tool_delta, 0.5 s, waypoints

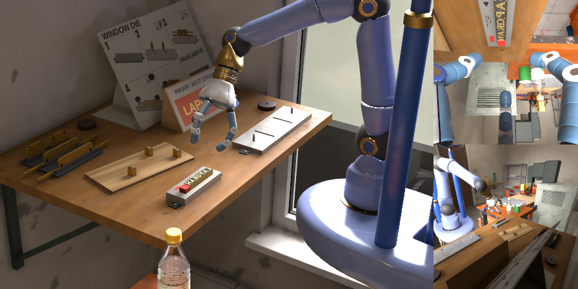R -17 778 1549, -30 81 -50, 53 -29 -80, 66, tips 0 -41 147, 36 21 147, -36 20 147. Base. Camera 911, 1 45 89, 100 -2 0

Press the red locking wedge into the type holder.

R516496463499501500500t500500500i500500500m500500500 B500500500
